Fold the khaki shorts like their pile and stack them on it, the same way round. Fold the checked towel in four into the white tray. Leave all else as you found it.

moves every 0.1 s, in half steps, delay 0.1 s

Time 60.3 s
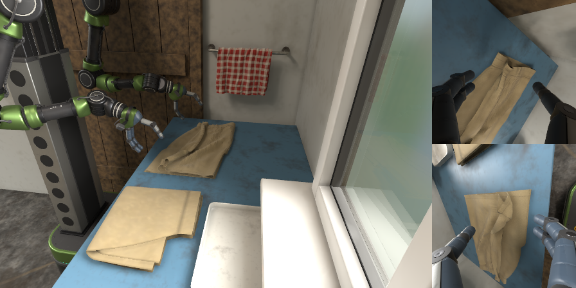C529 R438621475554583491418555515100t500441646i512558646m488558646e317581439 L470622563556583505580445522100t500559646i512443647m488442647e342588584

R551474508520522520500 L529476479485484522500
R551480508518522520500 L529482479485484522500
R552486506518524520500 L531486479485484522500
R554492506514526520500 L531490477490482521500
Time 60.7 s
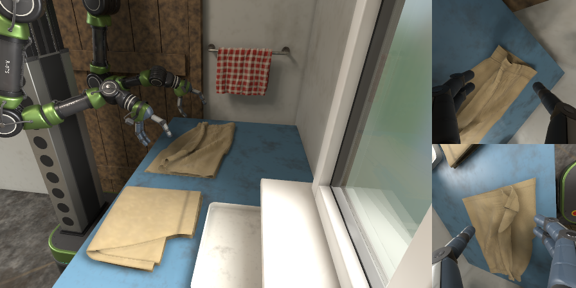C529 R446617476543590494415543531100t500441645i512558646m488558646e328588449 L475619560545589503584457533100t500559646i512442647m488442647e353592580

R558498507512530517500 L533494478492482521500
R561500509510530517500 L537500474492480519500
R563504509510532517500 L539502472492480519500
R565506510510532517500 L544506471494478519500
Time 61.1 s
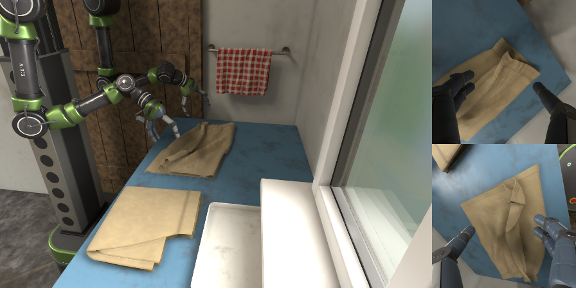C529 R455617477533594494417532547100t500441645i512558646m488558646e343593457 L480618557534594502584468544100t500559646i512442647m488442647e366595576

R568508508508532517500 L544506469494478519500
R568510508508530515500 L546508467494478519500
R568510508508530515500 L546510467494480519500
R568514508510530515500 L546514469494480519500
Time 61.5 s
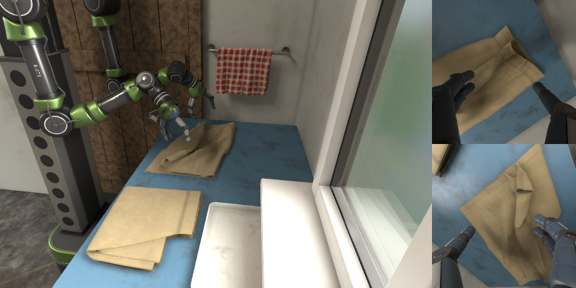C529 R466619478523597494424522562100t500441645i512558646m488558646e360595464 L487620552524597502581479555100t500559646i512442647m488442647e381595571

R568516508510532517500 L544516471494480519500
R566518508510532517500 L541518473494478519500
R562520507508532517500 L539520474494478519500
R556522506508532515500 L537524478494478517500
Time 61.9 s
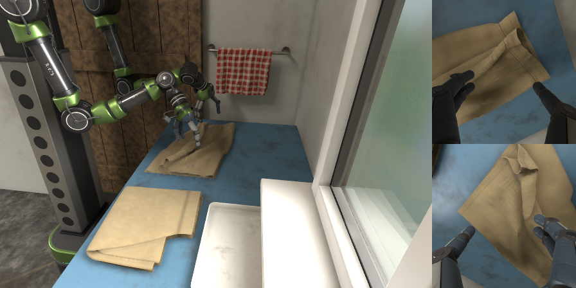C529 R477622480513599497435511575100t500441645i512558646m488558646e377593469 L495623547513599501576490564100t500559646i512442647m488442647e395593565

R552528504508530515500 L532530482496480516500
R546540505507528513500 L528542485499482512500
R538554504505526511500 L523552489499484510500
R530560503503524508500 L517556492499486508500
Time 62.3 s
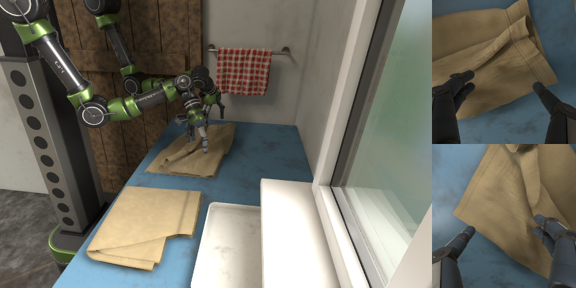C529 R485627481504600499447503585100t500441645i512558646m488558646e391589473 L500628544504600500569497572100t500559646i512442647m488442647e405589562

R522558503501520506500 L513552493499488506500
R516546502502514504500 L509540495500490504500
R510532501500510502500 L504528496
R504516500
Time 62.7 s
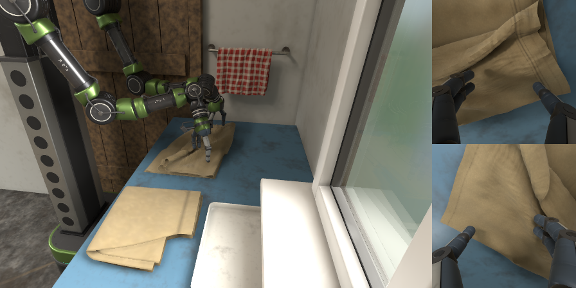C529 R489636481500600500457500590100t500441645i512558646m488558646e397587474 L502637543500600500564500577100t500559646i512442647m488442647e410588560

R500506500
hold
hold
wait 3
R496498500
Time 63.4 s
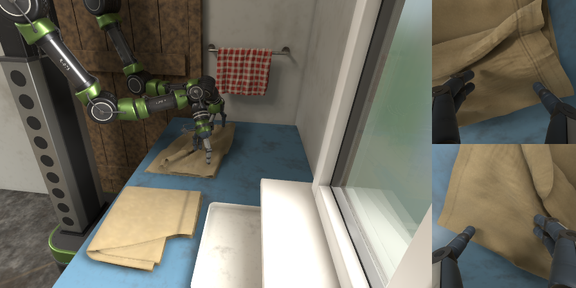C529 R489638481500600500458500591100t500441645i512558646m488558646e399586475 L502638543500600500564500577100t500559646i512442647m488442647e410587560

hold
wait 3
R498502500 L498500500
R496504500 L496502500
R492510499 L494506501
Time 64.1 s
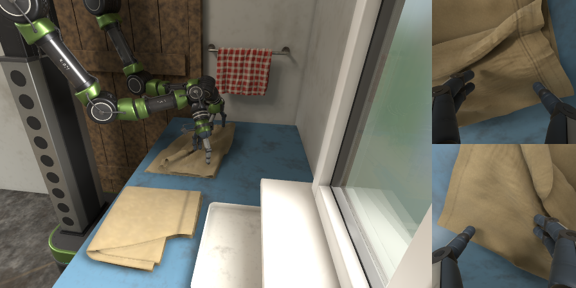C529 R489638481500600500458500591100t500441645i512558646m488558646e398586474 L502638543500600500564500577100t500559646i512442647m488442647e410587560

R488514501 L490512501
R482514502 L488514503
R477512503 L484516502
R470508503 L477510503
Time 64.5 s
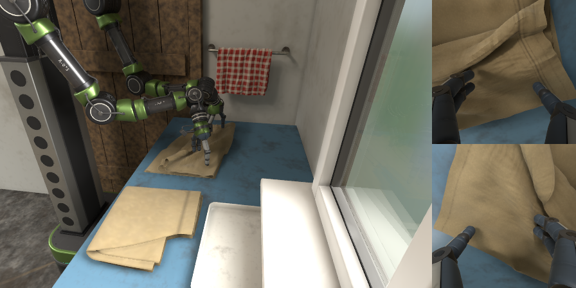C529 R488640481500600500458500591100t500441645i512558646m488558646e397587474 L501640543500600500564500577100t500559646i512442647m488442647e409588560

R463506504 L471506503
R457502505 L467502504
R453500505 L465500504
R449500504 L461500506
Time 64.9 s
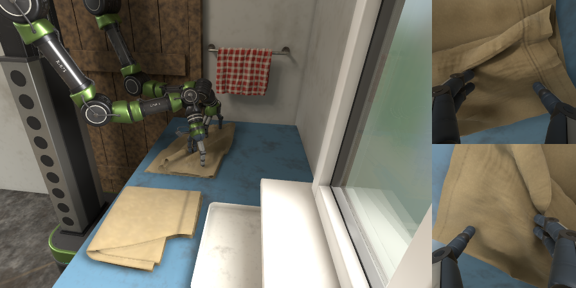C529 R483641482500600500458500591100t500441645i512558646m488558646e392589474 L498641543500600500564500577100t500559646i512442647m488442647e406589561

R447500504 L459500505
R445498506 L457500507
R443498506 L457500507
R443498506 L457498507
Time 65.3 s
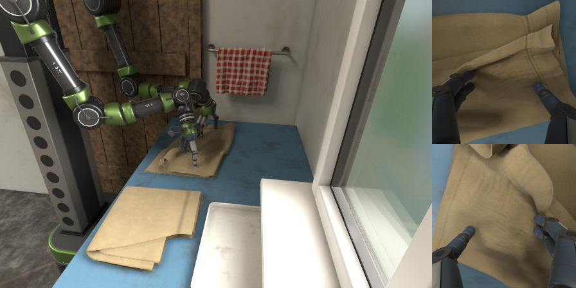C529 R475641483500600500458500591100t500441645i512558646m488558646e385591472 L492641544500600500564500577100t500559646i512442647m488442647e400591563

R443500504 L457498507
R443500504 L457500507
R445500504 L457500507
R445498504 L457500507
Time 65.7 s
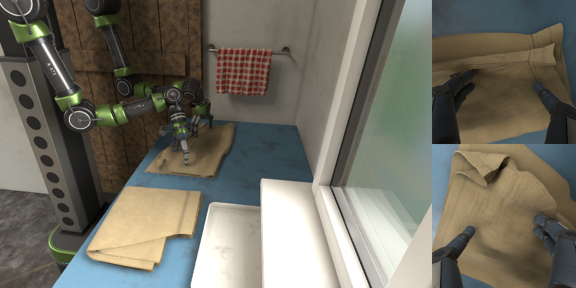C529 R466641483500600500458500591100t500441645i512558646m488558646e377593470 L485641545500600500564500577100t500559646i512442647m488442647e394593565

R445500502 L457498507
R445500502 L457498507
R446500500 L457498507
R444500500 L457500509
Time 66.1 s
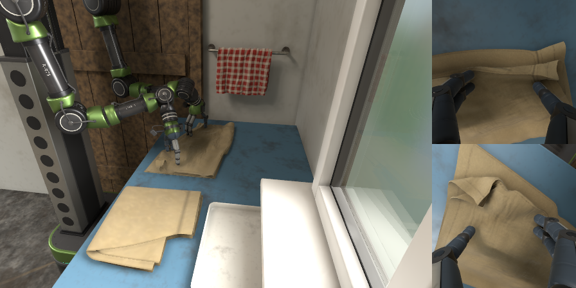C529 R458641484500600500458500591100t500441645i512558646m488558646e370594468 L478641547500600500564500577100t500559646i512442647m488442647e388594567

R442500497 L455500509
R440500495 L455498509
R440500495 L455500509
R440500495 L457498509
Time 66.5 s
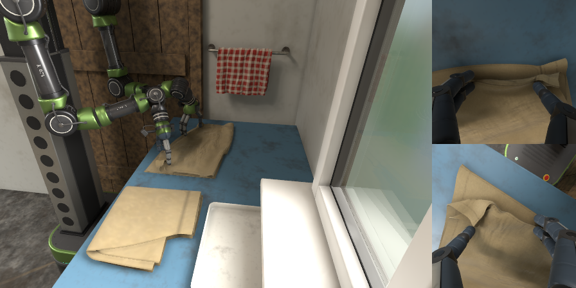C529 R449641484500600500458500591100t500441645i512558646m488558646e363595465 L472641548500600500564500577100t500559646i512442647m488442647e382595570

R442500495 L456500511
R442500493 L459500509
R445500492 L461500510
R447500492 L463498508
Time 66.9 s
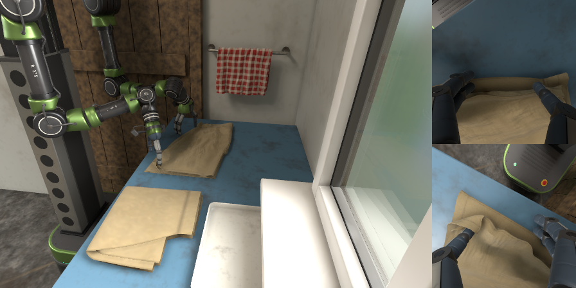C529 R440641483500600500458500591100t500441645i512558646m488558646e355595461 L465641549500600500564500577100t500559646i512442647m488442647e376595573

R451498492 L467498508
R456498495 L469498508
R460498495 L473496507
R464494496 L475488505
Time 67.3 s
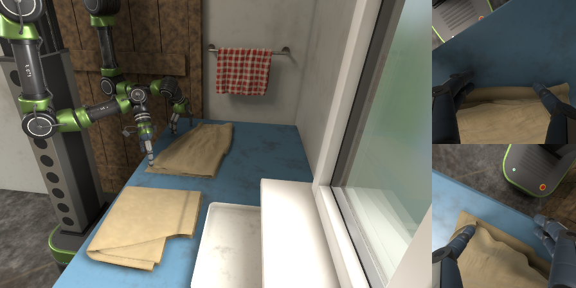C529 R432641481500600500458500591100t500441645i512558646m488558646e348594458 L459641551500600500564500577100t500559646i512442647m488442647e371595575

R468488496 L477480505
R474476497 L481472504
R478468497 L483470504
R484466498 L488472503
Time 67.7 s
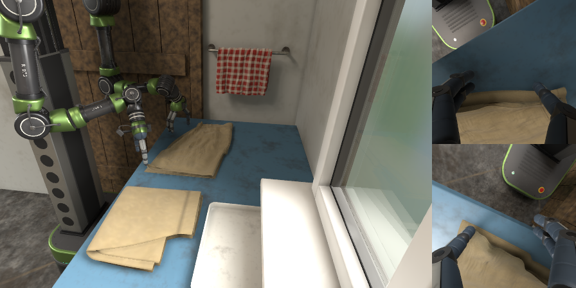C529 R427640481500600500458500591100t500441645i512558646m488558646e344593455 L456639551500600500564500577100t500559646i512442647m488442647e368595576

R488470499 L490476503
R492478499 L494482501
R494484499 L494488501
hold
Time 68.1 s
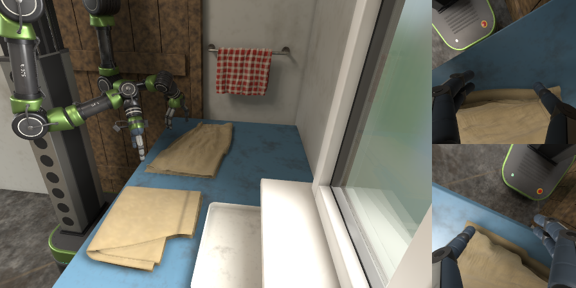C529 R425635480500600500458500591100t500441645i512558646m488558646e343593454 L454635552500600500564500577100t500559646i512442647m488442647e367595577

L498496502
hold
hold
hold
R500498500 L498498500
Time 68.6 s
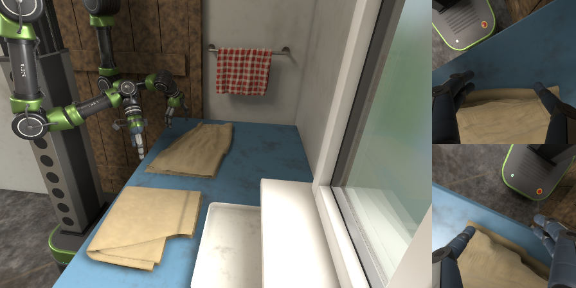C529 R424634480500600500458500591100t500441645i512558646m488558646e343593454 L454634552500600500564500577100t500559646i512442647m488442647e367595577

R500492500e500492500 L498492500e502492500
R498478500e500478500 L498478500e502478500
R498460500e500460500 L498460500e502462500
R498444500e500450500 L498444500e502450500
R498432500e502444500 L498432500e502444498
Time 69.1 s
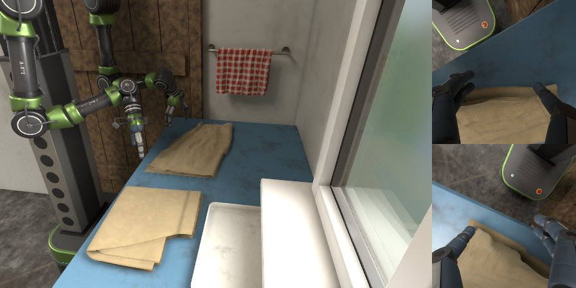C529 R424631480500600500458500591100t500441645i512558646m488558646e343591454 L454631552500600500564500577100t500559646i512442647m488442647e367592577

R498430502e502444500 L498430500e502442498
R498436502e500442500 L498436500e502442498
R498440502e500442500 L498438500e502442500
R500444500e500442500 L498444500e500442500
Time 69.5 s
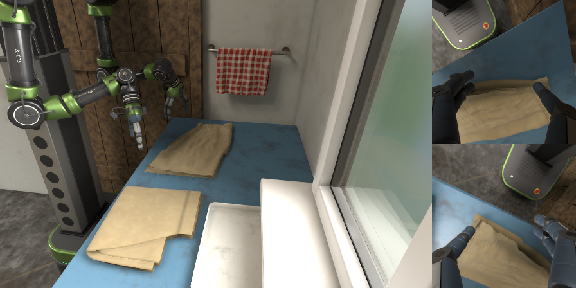C529 R424621480500600500458500591100t500441645i512558646m488558646e344582454 L454621552500600500564500577100t500559646i512442647m488442647e368583577

R498442500e500442500 L498442500e500442500
R498442500e500442500 L498444500e500442500
R498440500e500442500 L498442502e500442500
R498446500e498442500 L498446502e500442500
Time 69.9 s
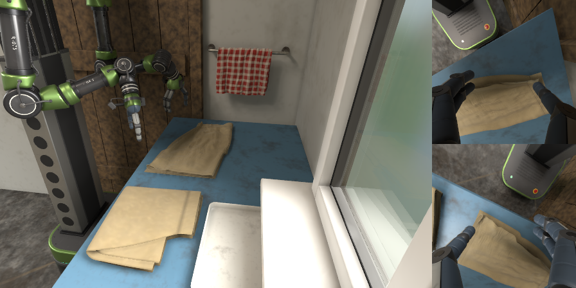C529 R424612480500600500458500591100t500441645i512558646m488558646e344572454 L454612552500600500564500577100t500559646i512442647m488442647e368574577

R498458500e498446500 L498458502e498446502
Re498462500 L498474500e498464502
hold
hold
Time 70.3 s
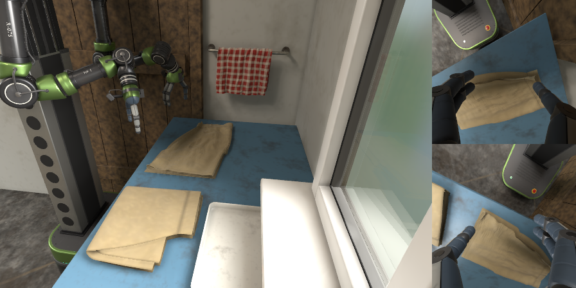C529 R424604480500600500458500591100t500441645i512558646m488558646e343564454 L454605552500600500564500577100t500559646i512442647m488442647e368565577

hold
hold
B504500496
B515501485
B529501471
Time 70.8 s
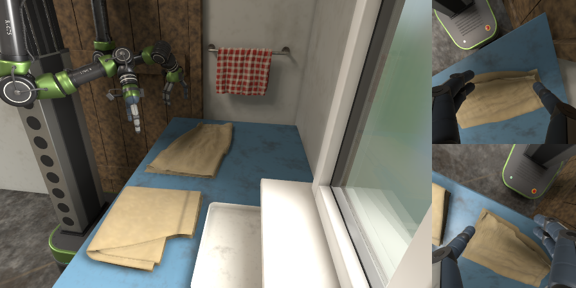C529 R424604480500600500459500591100t500441645i512558646m488558646e343563454 L455604551500600500564500577100t500559646i512442647m488442647e368565577

B542501459
B548500453
R510502497 B547500454
B538501462
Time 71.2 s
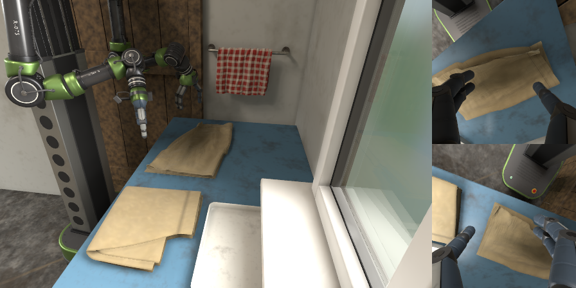C529 R437604469500600500470500595100t500441645i512558646m488558646e351563453 L475604536500600499573500569100t500559646i512442647m488442647e389565572

B524501475
hold
hold
hold
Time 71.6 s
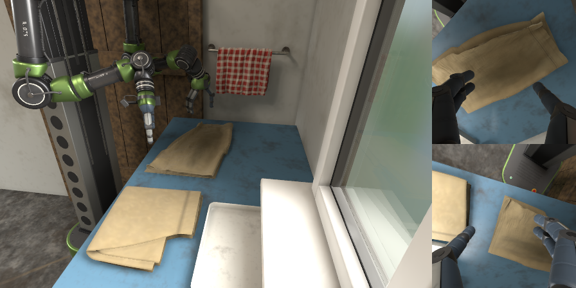C529 R442604462500600500476500597100t500441645i512558646m488558646e357563451 L485604527500600500577500564100t500559646i512442647m488442647e403565568

hold
hold
hold
hold
